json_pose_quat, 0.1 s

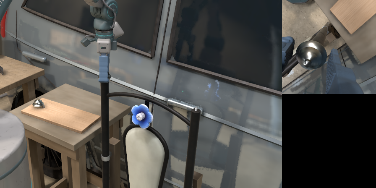R 531 -269 994, -1 0 -100, 98 19 -1, 58. Base. Camera -802 -616 1623, 88 14 -46, 17 -99 3
{"arm": {"position": [0.531, -0.269, 0.994], "rotation": [0.006, -0.635, -0.772, 0.004], "gripper": 0.058}, "base": [0.000, 0.000, 0.000]}

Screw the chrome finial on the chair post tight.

{"arm": {"position": [0.524, -0.257, 0.995], "rotation": [0.006, -0.422, -0.907, -0.001]}}
